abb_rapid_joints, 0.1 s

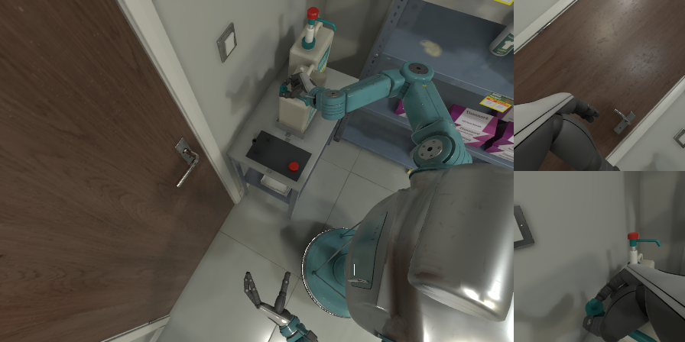R joints 42 72 -35 129 19 -92 142, 523 -422 354, 76 8 -64, 12 -99 2, 10, tips 17 30 124, 18 65 125, 7 45 63. L joints -20 48 -20 124 47 21 69, 377 161 261, 35 -93 7, -92 -36 -12, 96, tips 15 12 123, 21 -106 124, 4 -106 125. Torso joints 301. Base. Camera 362 143 1131, 18 -31 -93, -94 -35 -6
T_ROB_R: MoveAbsJ [42.0,71.9,-35.0,129.0,18.9,-91.9,142.0], vmax, fine, tool0;
T_ROB_R: g_MoveTo 10.3;
T_ROB_R: Set_thumb [16.9,29.6,123.5];
T_ROB_R: Set_index [17.7,64.9,124.8];
T_ROB_R: Set_middle [6.8,45.0,62.6];
T_ROB_L: MoveAbsJ [-19.6,48.3,-20.0,124.2,46.6,20.7,69.1], vmax, fine, tool0;
T_ROB_L: g_MoveTo 96.0;
T_ROB_L: Set_thumb [15.2,11.9,123.1];
T_ROB_L: Set_index [21.2,-105.6,124.3];
T_ROB_L: Set_middle [4.1,-106.2,125.3];
Set_torso [301.3];
Set_base [0.0,0.0,0.0];

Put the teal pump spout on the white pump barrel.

T_ROB_R: MoveAbsJ [40.1,84.2,-30.6,129.7,28.4,-84.4,143.6], vmax, fine, tool0;
T_ROB_R: g_MoveTo 0.0;
T_ROB_R: Set_thumb [19.9,58.7,111.7];
T_ROB_R: Set_index [20.0,35.2,111.5];
T_ROB_R: Set_middle [6.8,45.0,62.5];
